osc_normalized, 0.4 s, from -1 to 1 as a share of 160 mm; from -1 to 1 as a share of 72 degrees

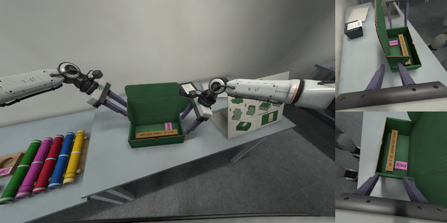R 495 -103 92, -3 42 -91, 100 8 0, 87. L 550 195 159, 5 -59 -81, -100 -8 0, 46. Base. Camera 147 -2 572, 68 -2 -73, -3 -100 0

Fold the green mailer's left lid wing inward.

[0.000, 0.000, 0.000, 0.000, 0.000, 0.000, -0.37, 0.074, -0.252, -0.013, -0.101, -0.009, -0.004, 0.76, 0.000, 0.000, 0.000]
